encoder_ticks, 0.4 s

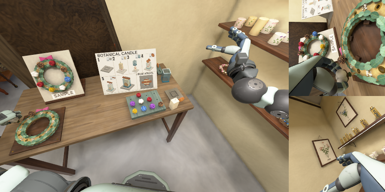R joints 143 64 44 130 -8 58 -7, 553 -204 498, 80 60 0, 55 -74 39, 81, tips 13 -10 103, 18 89 104, 3 90 105, -11 90 102. L joints 146 77 -48 52 -42 -21 -92, 341 766 102, 23 53 -82, -92 39 -1, 29, tips 13 -17 104, 20 -59 105, 5 -59 105, -9 -36 47. Torso joints 766. Base. Camera 128 12 674, 63 7 -77, 11 -99 0
3671,2781,2552,3530,1960,2708,1974,81,13,-10,103,18,89,104,3,90,105,-11,90,102,3710,2920,1498,2642,1575,1814,998,29,13,-17,104,20,-59,105,5,-59,105,-9,-36,47,766,0,0,2048

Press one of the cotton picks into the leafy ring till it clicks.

3671,2781,2552,3530,1959,2709,1974,81,13,-10,103,18,89,104,3,90,105,-11,90,102,3704,2926,1512,2641,1582,1817,988,14,15,-34,100,19,-50,103,5,-52,103,-9,-36,47,766,0,0,2048
